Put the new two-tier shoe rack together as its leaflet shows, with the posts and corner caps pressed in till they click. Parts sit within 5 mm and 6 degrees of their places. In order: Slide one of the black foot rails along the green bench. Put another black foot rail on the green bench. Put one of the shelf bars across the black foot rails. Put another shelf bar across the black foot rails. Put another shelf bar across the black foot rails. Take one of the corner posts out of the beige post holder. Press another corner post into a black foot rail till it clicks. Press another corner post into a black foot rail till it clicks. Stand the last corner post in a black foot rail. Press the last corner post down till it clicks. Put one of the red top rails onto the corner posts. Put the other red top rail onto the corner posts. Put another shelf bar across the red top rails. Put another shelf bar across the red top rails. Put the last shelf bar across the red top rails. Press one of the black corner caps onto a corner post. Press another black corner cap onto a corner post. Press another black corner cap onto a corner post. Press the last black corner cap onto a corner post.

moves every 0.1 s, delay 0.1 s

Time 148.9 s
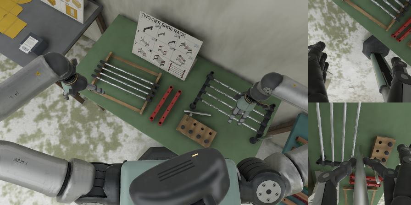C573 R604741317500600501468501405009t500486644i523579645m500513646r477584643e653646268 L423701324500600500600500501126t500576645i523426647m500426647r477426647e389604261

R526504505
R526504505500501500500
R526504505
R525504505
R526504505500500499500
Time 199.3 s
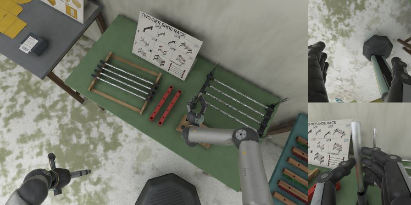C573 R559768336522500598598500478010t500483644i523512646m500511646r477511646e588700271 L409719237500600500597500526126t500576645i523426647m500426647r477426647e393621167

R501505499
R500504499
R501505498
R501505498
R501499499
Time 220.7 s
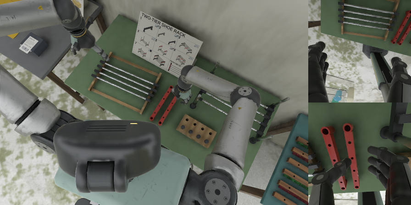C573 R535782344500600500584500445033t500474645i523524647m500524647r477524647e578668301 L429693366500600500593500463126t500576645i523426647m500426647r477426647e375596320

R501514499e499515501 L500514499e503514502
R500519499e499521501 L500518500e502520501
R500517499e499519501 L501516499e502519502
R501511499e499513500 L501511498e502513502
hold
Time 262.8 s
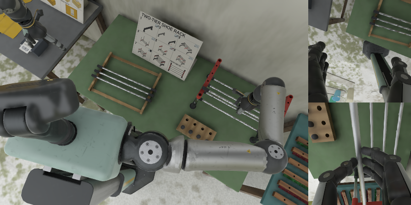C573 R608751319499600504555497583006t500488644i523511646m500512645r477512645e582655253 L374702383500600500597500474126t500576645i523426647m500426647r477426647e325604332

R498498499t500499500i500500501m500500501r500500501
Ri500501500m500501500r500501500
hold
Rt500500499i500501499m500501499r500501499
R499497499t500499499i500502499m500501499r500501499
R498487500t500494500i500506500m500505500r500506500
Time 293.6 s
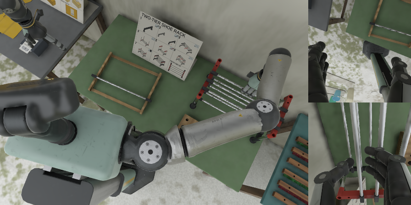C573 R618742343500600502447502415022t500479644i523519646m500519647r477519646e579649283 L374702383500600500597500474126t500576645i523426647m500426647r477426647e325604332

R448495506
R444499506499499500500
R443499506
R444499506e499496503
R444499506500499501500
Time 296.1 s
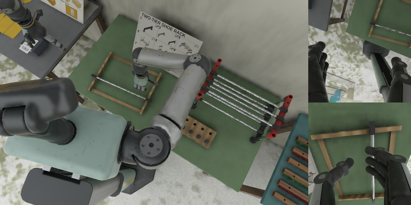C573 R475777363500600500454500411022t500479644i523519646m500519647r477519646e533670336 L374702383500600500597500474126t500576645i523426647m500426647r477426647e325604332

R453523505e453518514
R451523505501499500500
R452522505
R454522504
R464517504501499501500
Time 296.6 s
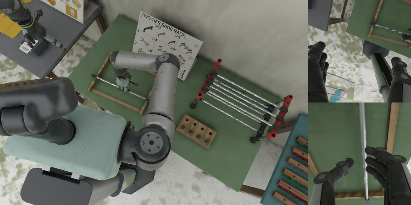C573 R449790366500600500455500411022t500479644i523519646m500519647r477519646e506681341 L374702383500600500597500474126t500576645i523426647m500426647r477426647e325604332

R474512503
R488506501
R497501499
hold
hold
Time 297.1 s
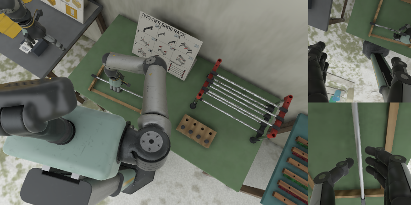C573 R442794368500600500456500410022t500479644i523519646m500519647r477519646e499683341 L374702383500600500597500474126t500576645i523426647m500426647r477426647e325604332

hold
hold
R502499499
R503500498
hold
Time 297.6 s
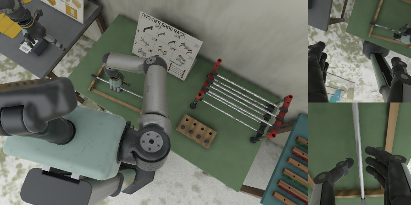C573 R442794368500600501456500410022t500479644i523519646m500519647r477519646e499683341 L374702383500600500597500474126t500576645i523426647m500426647r477426647e325604332

hold
hold
hold
R500506500
R500513500
R500515499
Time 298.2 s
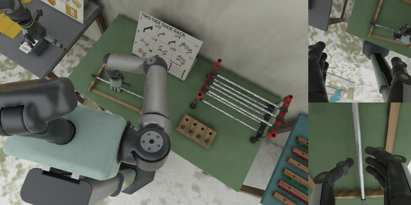C573 R442795368500600501456500410022t500479644i523519646m500519647r477519646e499684340 L374702383500600500597500474126t500576645i523426647m500426647r477426647e325604332

R500513500i500499500m500498500r500499500
R500509499t500504500i500496500m500495500r500495500
R501503499t500507500
Rt500504501i500495500m500495500r500495500
Rt500504501i500495500m500495500r500495500
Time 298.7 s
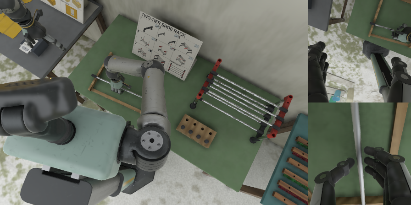C573 R442801368500600500456500410014t500483644i523516646m500515647r477515646e497688339 L374702383500600500597500474126t500576645i523426647m500426647r477426647e325604332

Rt500504500i500495500m500496500r500496500
Rt500504499i500499500r500498500
Rt500513494i500495497m500494497r500494497
Rt500521489i500490495m500489495r500490495
Rr500490495
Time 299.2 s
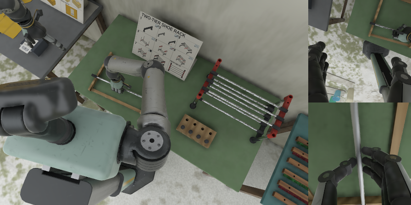C573 R442801368500600501456500410008t500486645i523512646m500512647r477512646e497688339 L374702383500600500597500474126t500576645i523426647m500426647r477426647e325604332

Ri500490496m500489495r500490496
R501497498t500521490i500489496m500487495r500489496
R501486499t500521489i500488496r500488496
R503473500r500488495
R509466501
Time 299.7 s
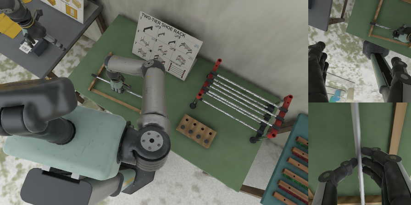C573 R442799368500600501456500410006t500488644i523511646m500511646r477511646e498687340 L374702383500600500597500474126t500576645i523426647m500426647r477426647e325604332

R517465502500501500500t500520490i500489495
R528465505499502500500
R538465507499502499500t500518491i500490496m500488495r500490496e533474502
R542465509500502500500e536471500
R542465509500503500500m500489495e536473497
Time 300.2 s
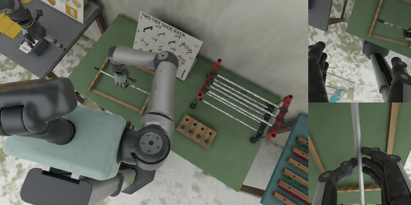C573 R454781370500600501454501411006t500488644i523511646m500511646r477511646e512675342 L374702383500600500597500474126t500576645i523426647m500426647r477426647e325604332

R541466508499503500500t500517492
R541465508499502500500
R542464509499502500500
R542466509499502500500
R541466509500502500500e523467490 Le502500503
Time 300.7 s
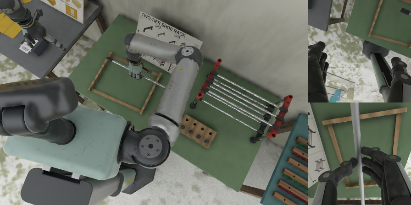C573 R476762376500600500450500413006t500487644i523511646m500511646r477511646e532661338 L374702383500600500597500474126t500576645i523426647m500426647r477426647e325604332

R542465509500503499500e521464489
R542464509500503499500e519464487
R541466508500502500500e517469486
R543468509500502500500e517475485
R545474509499503500500e516485486
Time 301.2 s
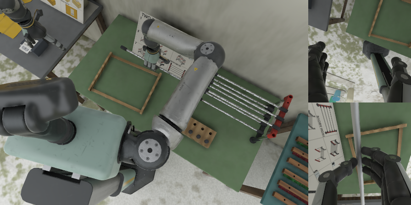C573 R498743381500600501447501415006t500487644i523511646m500511646r477511646e544643330 L374702383500600500597500474126t500576645i523426647m500426647r477426647e325604332

R548482510499503500500e514492488
R551489511500503500500e511494490
R552494511500503500500
R552497511500503499500
R551498510500502499500
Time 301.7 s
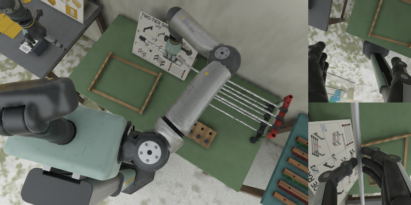C573 R525735387500600500442500418006t500487644i523511646m500511646r477511646e552637323 L374702383500600500597500474126t500576645i523426647m500426647r477426647e325604332

R548498510500502499500t500516493i500491496
R539498508501502500500
R527498505501502500500
R515498502
hold
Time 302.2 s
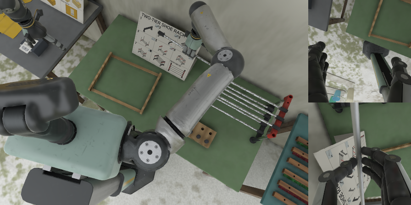C573 R549734392500600500439500421006t500487644i523511646m500511646r477511646e554639321 L374702383500600500597500474126t500576645i523426647m500426647r477426647e325604332

R499499498500500499500
hold
Rt500516493m500490496r500491497
B498496501
Rr500491496 B495488502
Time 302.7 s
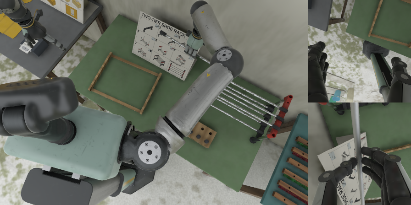C573 R549734392501600500439500421006t500487644i523511646m500511646r477511646e554639321 L374702383500600500597500474126t500576645i523426647m500426647r477426647e325604332

Ri500492497 B491479503
B487470504
B484463506
B481455507
B479449508
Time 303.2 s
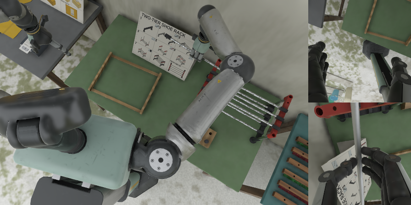C573 R558734385501600500440500420006t500487644i523511646m500511646r477511646e564639314 L383702374500600500597500476126t500576645i523426647m500426647r477426647e334604322

R501500499 B477446508
B475441509
B475440509
B473435510
Rt500515493m500491496 B473437510
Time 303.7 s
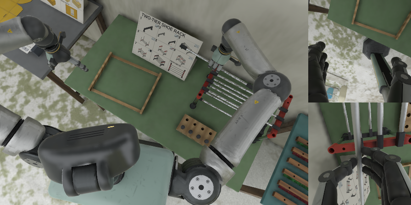C573 R580734370501600500442500418006t500487644i523511646m500511646r477511646e588639299 L405702353500600500598500479126t500576645i523426647m500426647r477426647e359604299

B473437510
B475440509
B476442509
B478448508
B480453507
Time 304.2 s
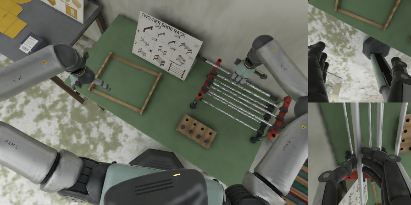C573 R605734353500600500445500416006t500487644i523511646m500511646r477511646e615639283 L432701330500600500598500482126t500576645i523426647m500426647r477426647e386604274

B482459506
B486467505
B490476504
B493483503
B496492501
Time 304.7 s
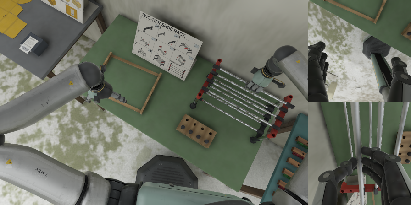C573 R622734342500600500447500415006t500487644i523511646m500511646r477511646e634639273 L449701315499600500599501485126t500576645i523426647m500426647r477426647e405604259

hold
hold
hold
hold
hold
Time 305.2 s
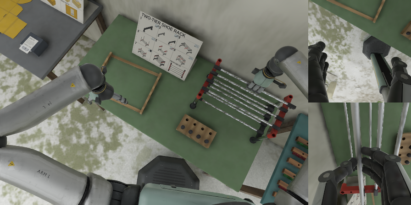C573 R622734342501600500447500415006t500487644i523511646m500511646r477511646e634639273 L448702315500600500599500485126t500576645i523426647m500426647r477426647e405604258

hold
hold
hold
hold
R506500509
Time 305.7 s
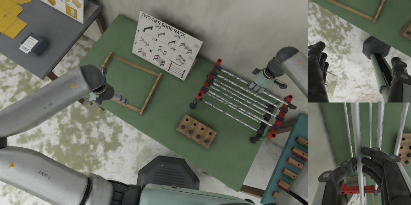C573 R622734342501600500447500415006t500487644i523511646m500511646r477511646e634639272 L449702315500600500599500485126t500576645i523426647m500426647r477426647e405604258

R513502519
R516507524501501501500
R515512523
R510516514
R503516505
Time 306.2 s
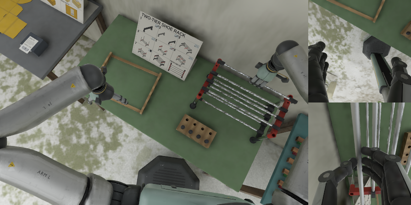C573 R629738352499600500446500416006t500487644i523511646m500511646r477510646e625644279 L449702315500600500599500485126t500576645i523426647m500426647r477426647e405604258

R501510498
R500503497
hold
R500499498
hold
